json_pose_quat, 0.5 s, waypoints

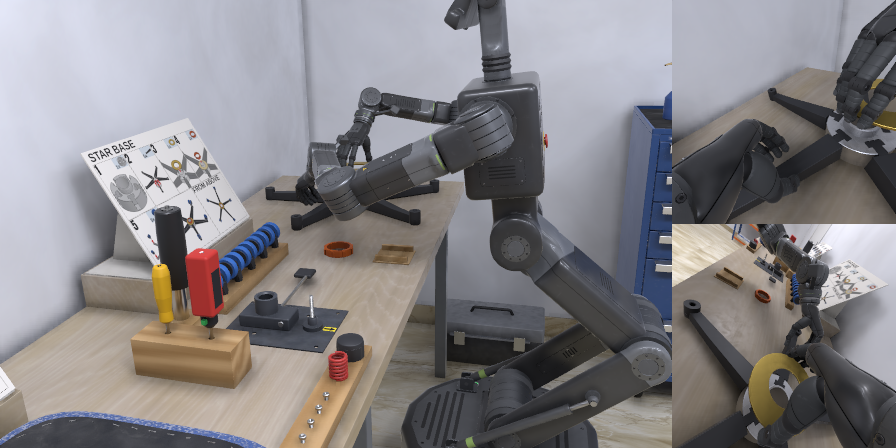R 464 -332 119, -2 7 -100, 27 96 6, 96, tips 17 -14 121, 22 112 121, 4 111 123, -13 109 121, -28 102 104. L 538 -183 59, -17 -42 -89, -89 44 -4, 37, tips 16 -21 124, 20 -74 126, 4 -72 125, -13 -70 121, -28 -70 109. Base. Camera -66 1529 591, 30 -90 -32, -95 -30 -4
{"right": {"position": [0.464, -0.332, 0.119], "rotation": [0.017, -0.138, -0.990, -0.033], "gripper": 0.096, "thumb": [0.017, -0.014, 0.121], "index": [0.022, 0.112, 0.121], "middle": [0.004, 0.111, 0.123], "ring": [-0.013, 0.109, 0.121], "little": [-0.028, 0.102, 0.104]}, "left": {"position": [0.538, -0.183, 0.059], "rotation": [0.186, 0.509, -0.829, 0.138], "gripper": 0.037, "thumb": [0.016, -0.021, 0.124], "index": [0.020, -0.074, 0.126], "middle": [0.004, -0.072, 0.125], "ring": [-0.013, -0.070, 0.121], "little": [-0.028, -0.070, 0.109]}, "base": [0.000, 0.000, 0.000]}

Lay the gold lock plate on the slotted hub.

{"right": {"position": [0.483, -0.339, 0.081], "rotation": [0.017, -0.155, -0.987, -0.034], "thumb": [0.015, -0.002, 0.123], "index": [0.021, 0.104, 0.124], "middle": [0.004, 0.102, 0.125], "ring": [-0.012, 0.105, 0.122]}, "left": {"position": [0.543, -0.086, 0.102], "rotation": [0.118, 0.420, -0.897, 0.076], "gripper": 0.050, "thumb": [0.016, -0.014, 0.124], "index": [0.021, -0.079, 0.126], "middle": [0.004, -0.079, 0.125], "ring": [-0.013, -0.079, 0.121], "little": [-0.028, -0.081, 0.109]}}
